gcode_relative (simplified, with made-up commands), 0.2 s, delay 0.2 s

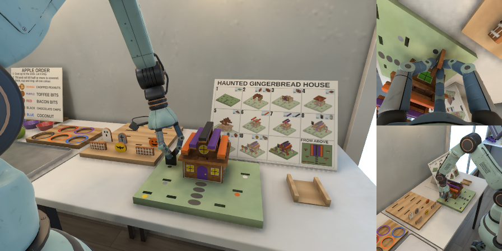R 422 -69 63, -9 -24 -97, 100 -2 -9, 11, tips 0 -16 146, 9 8 145, -10 8 145. Base. Camera -130 -293 373, 90 27 -34, 28 -96 -2

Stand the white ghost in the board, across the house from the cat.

G91 G1 X7.0 Y19.1 Z23.0 A2.0 B0.1 C0.1 S42.9
M100 (thumb) 0.0 1.4 0.0
